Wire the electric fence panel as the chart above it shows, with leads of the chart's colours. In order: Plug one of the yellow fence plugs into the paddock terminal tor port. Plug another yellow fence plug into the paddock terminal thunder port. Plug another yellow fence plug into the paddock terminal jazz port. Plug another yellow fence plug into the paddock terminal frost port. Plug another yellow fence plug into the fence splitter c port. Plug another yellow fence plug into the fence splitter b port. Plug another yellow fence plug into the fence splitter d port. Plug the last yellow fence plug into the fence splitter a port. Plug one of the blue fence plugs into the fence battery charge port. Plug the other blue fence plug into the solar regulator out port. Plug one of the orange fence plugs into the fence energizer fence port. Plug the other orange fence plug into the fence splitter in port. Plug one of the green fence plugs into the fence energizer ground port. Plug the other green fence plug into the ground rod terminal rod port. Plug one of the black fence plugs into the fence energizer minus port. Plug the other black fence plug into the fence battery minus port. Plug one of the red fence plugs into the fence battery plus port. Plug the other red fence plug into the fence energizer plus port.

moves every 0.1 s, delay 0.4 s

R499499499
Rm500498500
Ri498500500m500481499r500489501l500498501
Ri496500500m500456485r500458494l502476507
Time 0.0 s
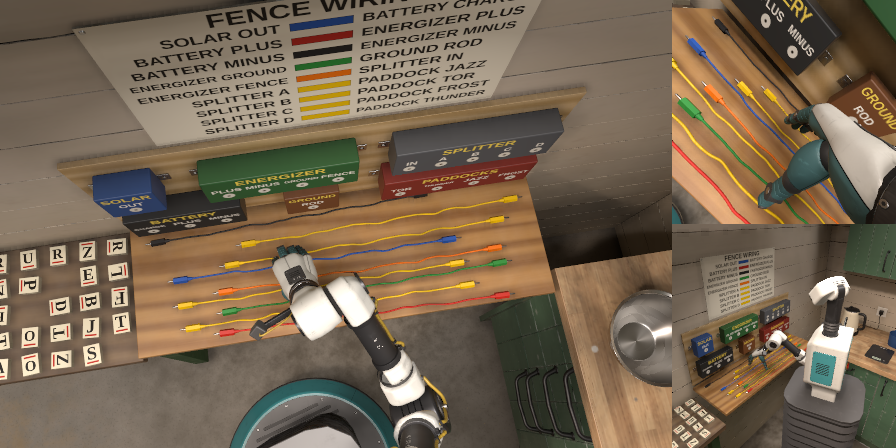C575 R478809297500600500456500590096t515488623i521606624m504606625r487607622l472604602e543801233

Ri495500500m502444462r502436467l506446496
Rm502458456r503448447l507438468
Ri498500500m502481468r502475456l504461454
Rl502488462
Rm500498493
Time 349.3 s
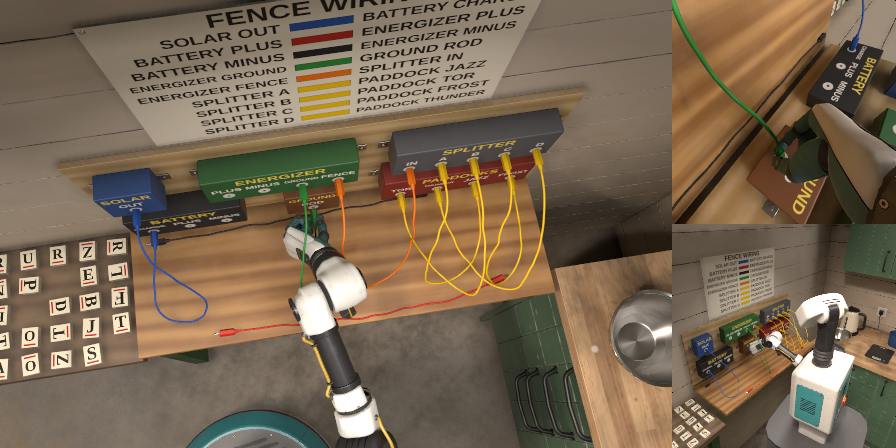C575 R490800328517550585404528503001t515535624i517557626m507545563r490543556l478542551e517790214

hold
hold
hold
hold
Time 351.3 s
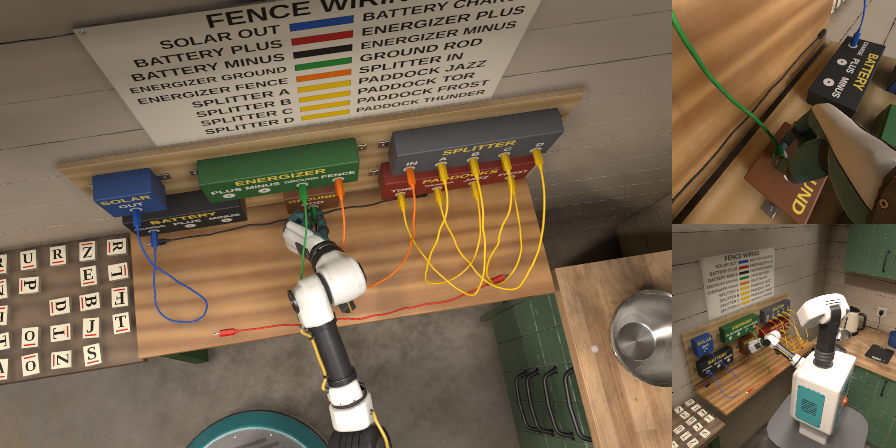C575 R490799331517551584404528503001t516535624i517556625m507545563r490543556l478542551e514789217

R500498502t502527489i504475488
R501498501t502521492i503480491
R501498500t502518494i503483493
R501497499t502515495i502485495
R500497498t502513496i502487495
R500498498t502512497i501488496
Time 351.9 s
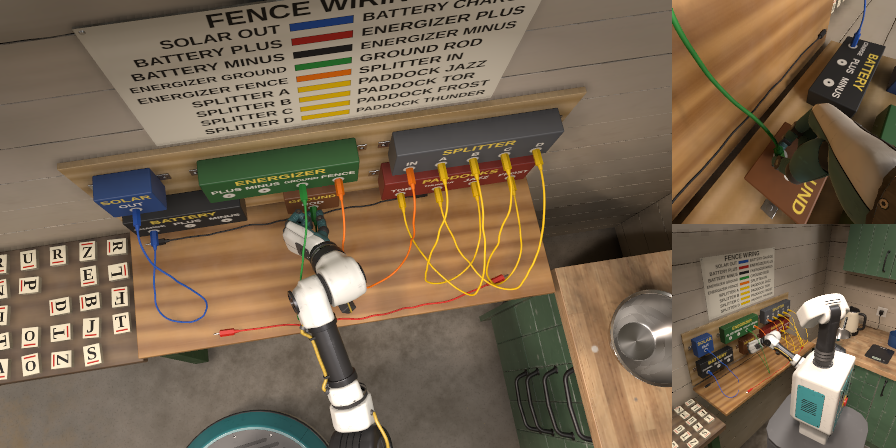C575 R490799330517550585404528503001t515534624i516556625m507545563r490543556l478542551e515789217

Rt503510497i502489496
hold
Rt502509497i501490496
Ri501490497
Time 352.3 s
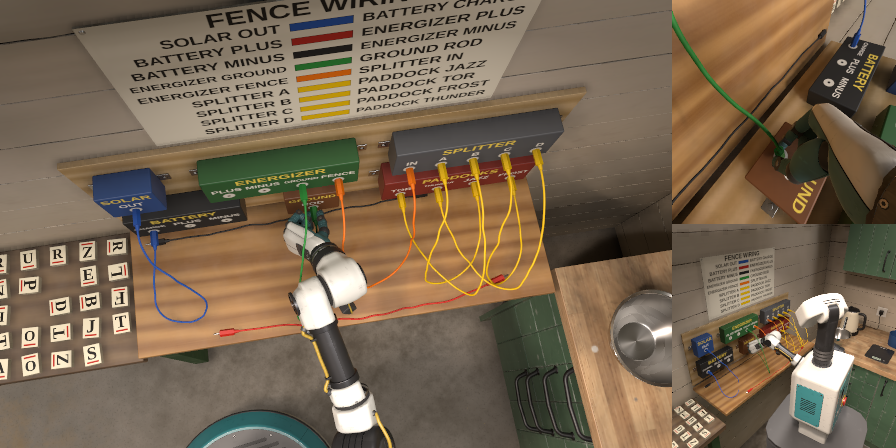C575 R490799330518550585404528503002t514534624i516557626m507545563r490543556l478542551e516789216

Rt502508498
Rt502506499i501493498
R500498500t501502499i501497499
Rt500499500i500501500
R499498501t500497500i500503500
Rt500495500i499505500
Rt501492500i499508499m500499505r500498503l500498504
R499497497t501495500m500499504r500497504l500499503
R500489489500501500500i500504500m499499508r500498506l501498506
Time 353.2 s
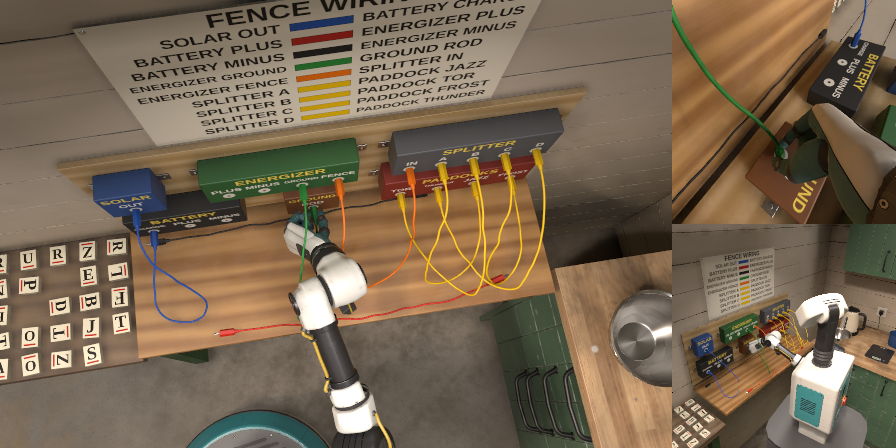C575 R490799330518550585404529503004t514533624i516560626m507545563r490543556l478542551e516789216

R502480479499501499500i500501500
R509475472498503499500i500499500m500501504r500500502l500500503
R516473469497506499500m500500502r500500502l500500502
R518471467497508497500m500500502r500500502l500500502
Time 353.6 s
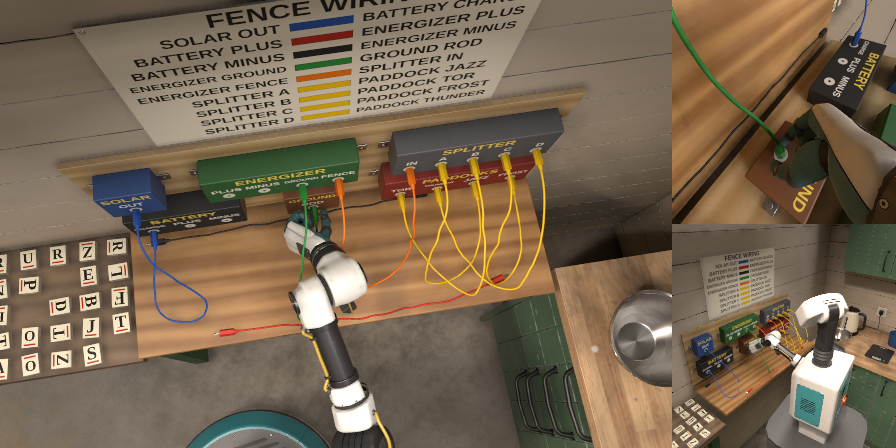C575 R490799330518550585404529504014t515527624i515567625m507544567r490541559l478540554e517789215

R515469466498509496500m500500502
R510466466498510495500m500500502r500500502
R505464466498511493500r500500502
R499464468499511493500
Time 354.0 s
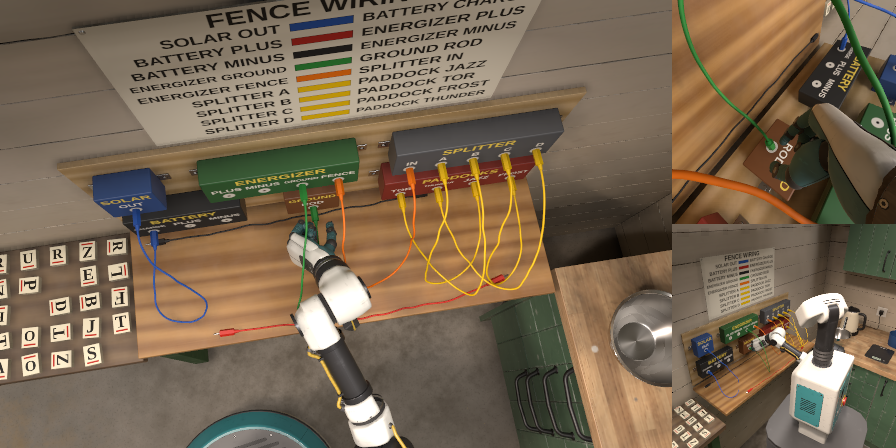C575 R496789319524552582405530509014t515527624i515567625m506544572r490540563l478540558e531783209

R492465471499508494500
R483466477500504497500
R475469484500500499500
R466475491500495502500
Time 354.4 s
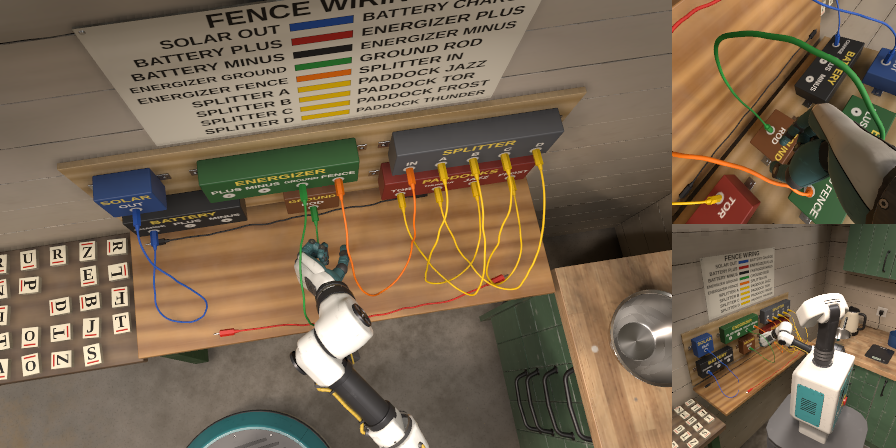C575 R501775304540551576410539521014t515527624i515567625m506543574r490540566l478539559e541776207

R459483498500490505500t500494500i500506500
R455491504501487507500
R453498509500486509500
R454505512499486511500
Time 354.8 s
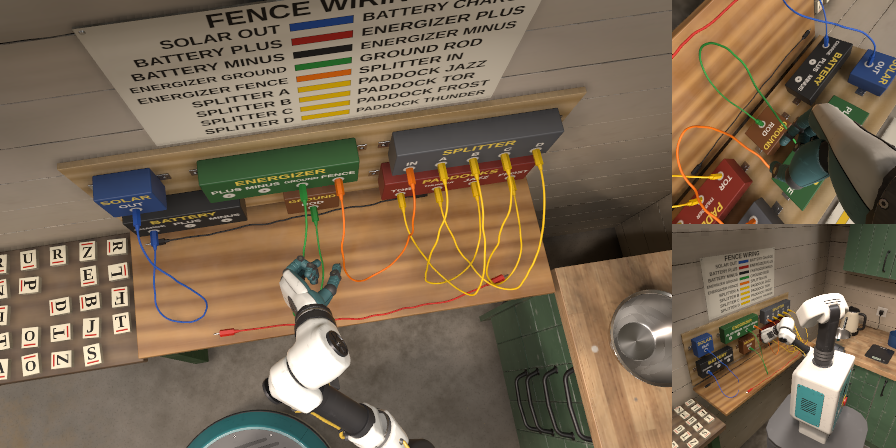C575 R492761295543550576412541523014t515527624i515567625m506543574r490540566l478539559e522785217

R454510514498486512500
R456516515498485511500
R457520516498485511500
R459525516498485511500
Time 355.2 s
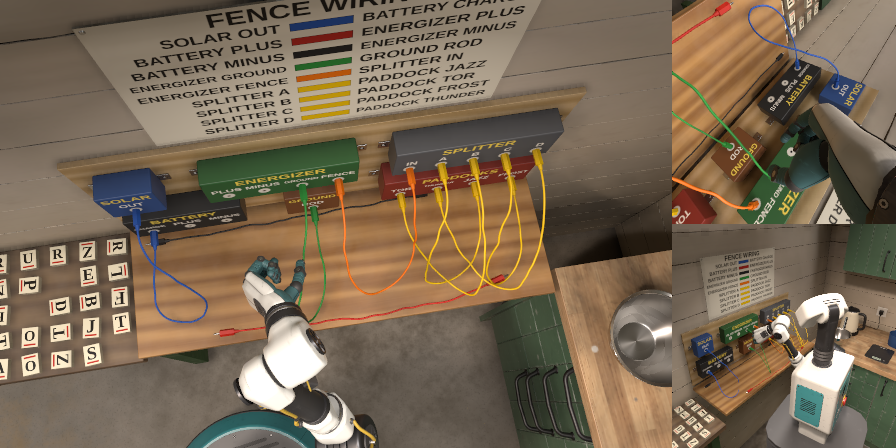C575 R475760297524553581405531508022t515521624i515573625m506543574r490540566l478539559e502790222

R462528515498486510500
R466533514499486508500
R470537513499485507500
R473541512499485506500
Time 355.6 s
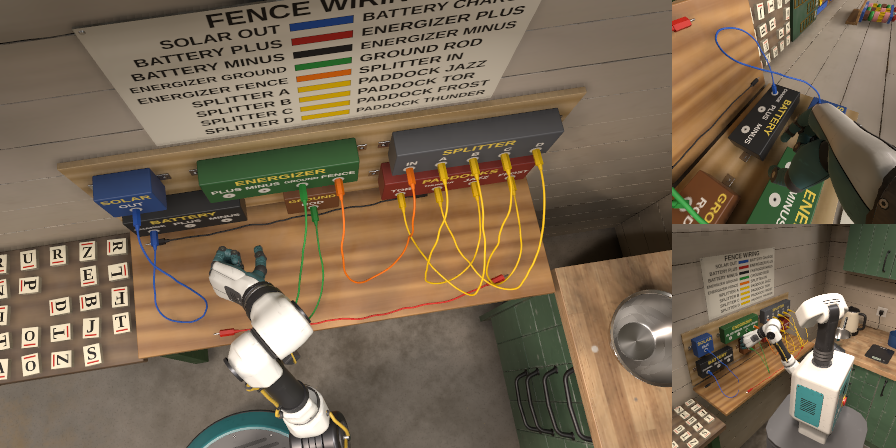C575 R456768304498558581402515487023t515521624i515573625m506543574r490540566l478539559e493793221

R477542512500485505500
R479542512500485504500
R481541512500486503500
R483538512500486502500
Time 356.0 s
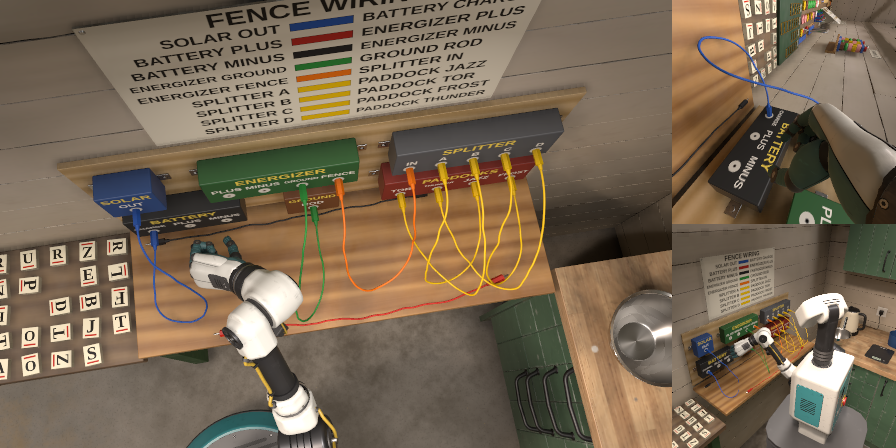C575 R440785310472559576407503464023t515521624i515573625m506543574r490540566l478539559e490794219

R485536512500486502500
R487533512500486501500
R489531511501487500500
R493518506501492500500
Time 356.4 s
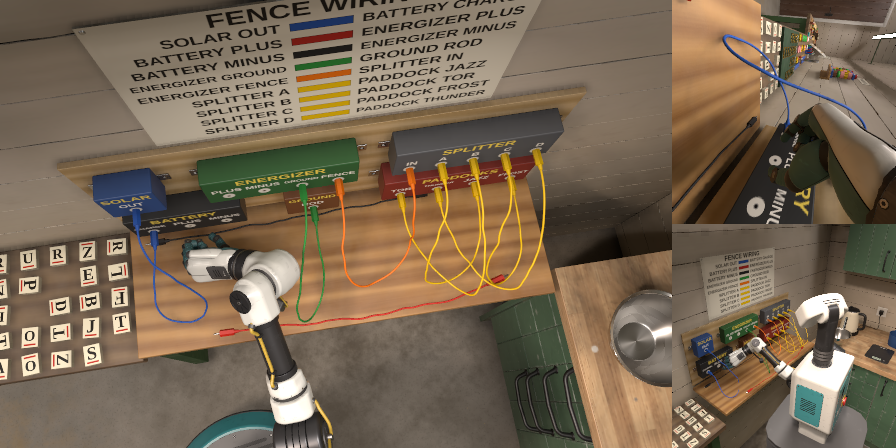C575 R432801315456558569415498447023t515521624i515573625m506543574r490540566l478539559e486792223

hold
hold
hold
hold
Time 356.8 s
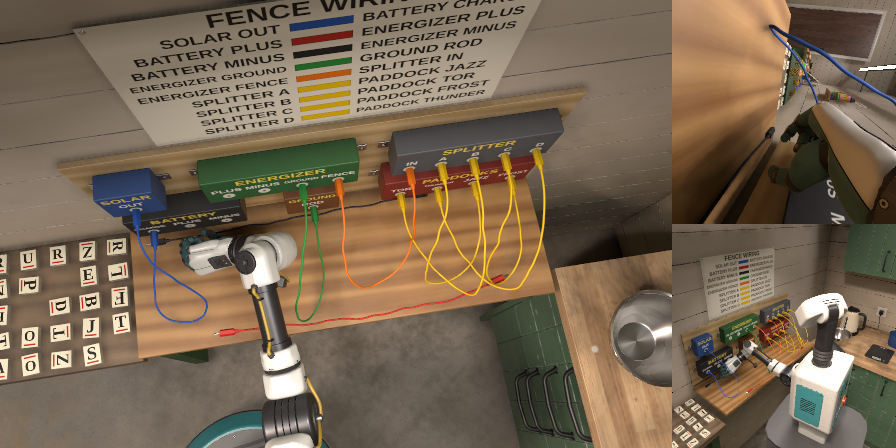C575 R426815320443556560427497432023t515521624i515573625m506543574r490540566l478539559e482785231

hold
R500505503
R500510506
R500510508
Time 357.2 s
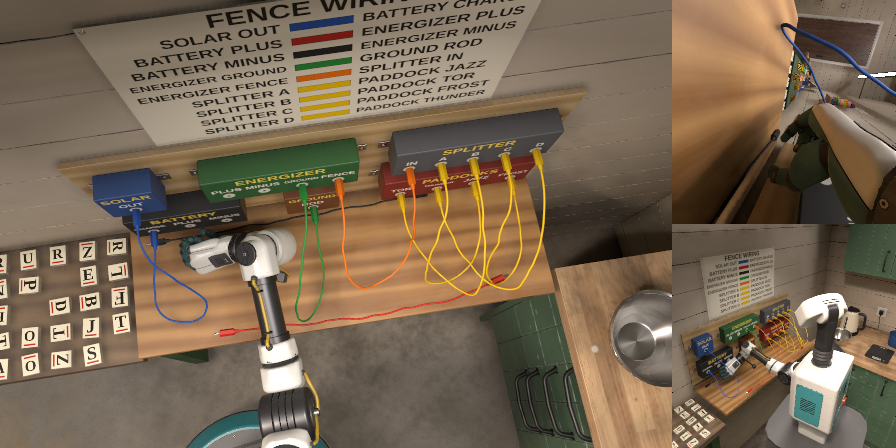C575 R426815319442556559427497431023t515521624i515573625m506543574r490540566l478539559e482785231

R499508508
R499506504
R499506500
R500504498
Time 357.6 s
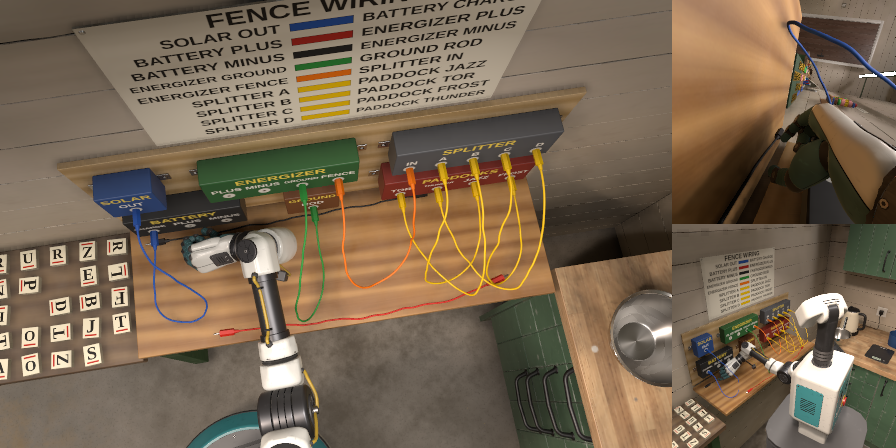C575 R426819321442556559427497431023t515521624i515573625m506543574r490540566l478539559e481782234

R500502497
R502501493
R504500487t502500500
R505500482
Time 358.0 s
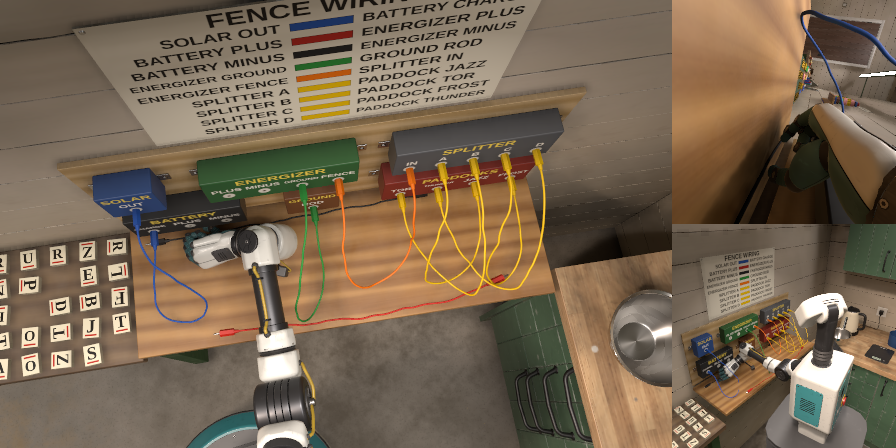C575 R426822323442556559427497431023t514521624i515573625m506543574r490540566l478539559e480780236

R506500479t503500500
R506500478
R507500479t504500500
R507500479
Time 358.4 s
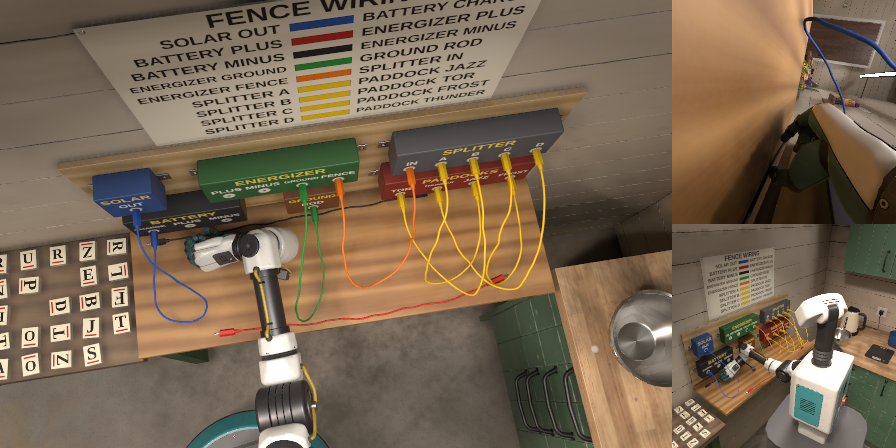C575 R427822320442556559427498432023t513520624i515573625m506543574r490540566l478539559e482785231

R507500479
R506500480t504501500
R505499483t505501500
R502495490i499500500
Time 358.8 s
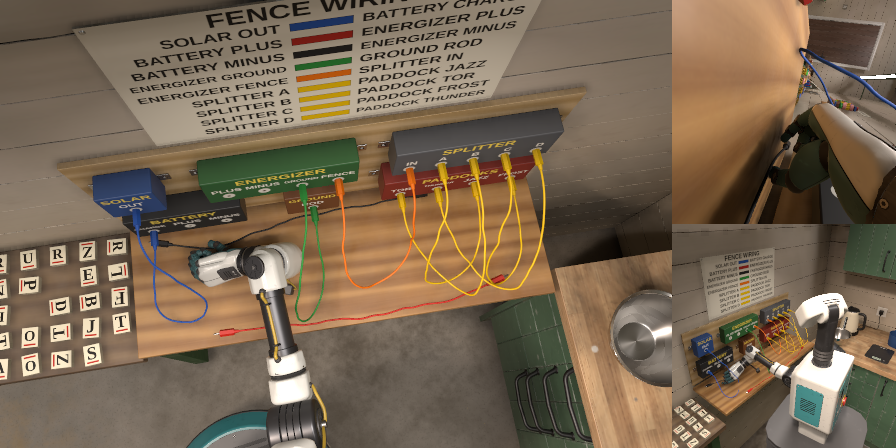C575 R430822313442556559427498432023t513520624i515573625m506543574r490540566l478539559e487791223

R498491498
R492488503499499500500
R486486504500498500500t498504500i500495500
R482489503501495500500t497504500
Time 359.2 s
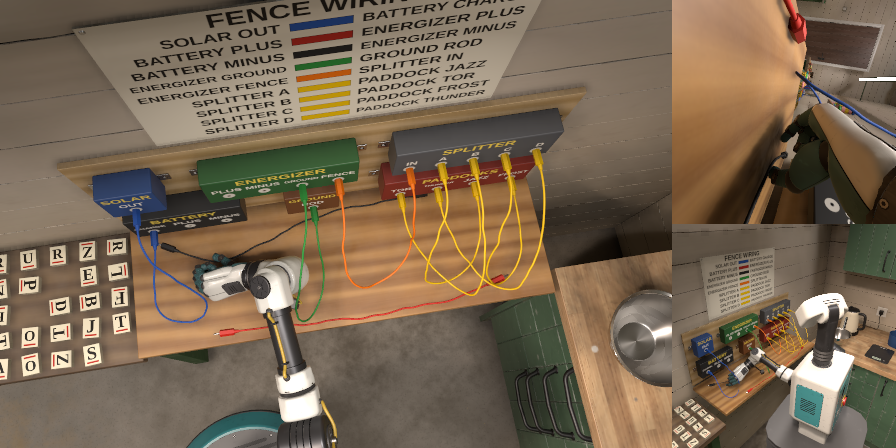C575 R433822306443556559427498432023t514520624i515573625m506543574r490540566l478539559e491795218

R479493502501492501500t497504500
R476495503501491501500i501497500
R476496502501491500500t500506499i501493499m500500498r500500498l501500499
R484497501501494500500t500501500i500497500m500500501r500499500l501500500
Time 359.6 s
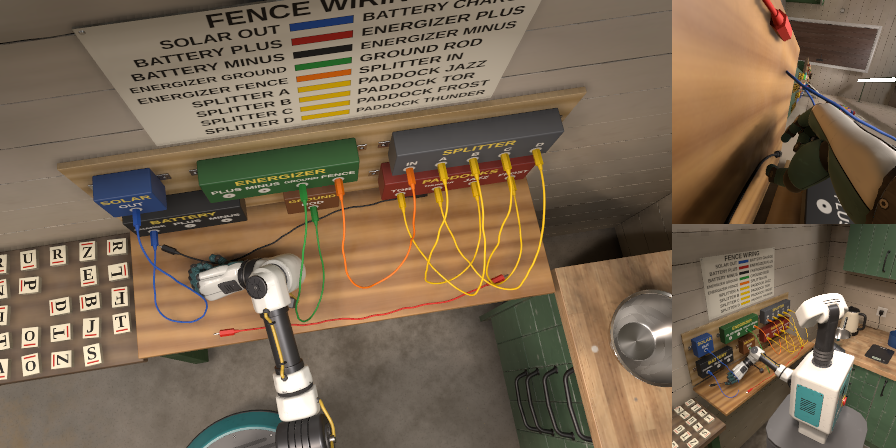C575 R429818307441556558429498430020t517522624i515571625m506543574r490540566l478539559e487793221

Ri500501500m500500501
Ri499503500r500500501
Rl500500501
hold
